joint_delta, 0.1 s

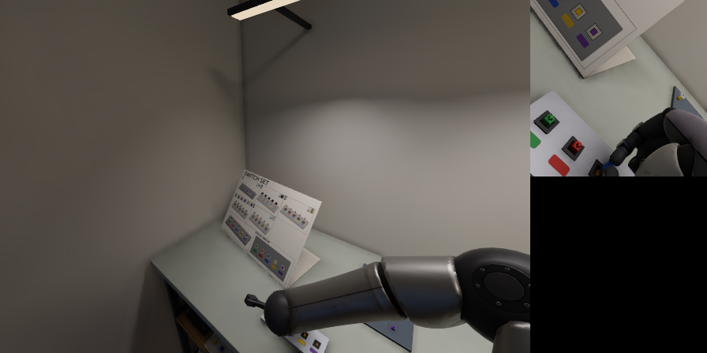R joints 131 16 44 117 -101 -66 132, 475 -47 27, 3 5 -100, 81 -59 0, 0, tips 15 28 90, 16 44 92, 5 37 61, -8 34 54. Torso joints 710. Base. Camera 144 6 562, 93 7 -36, 7 -100 0

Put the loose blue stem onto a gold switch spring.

R501503497504490507498500t501501500i500499499m500500500r500500500 B500500500
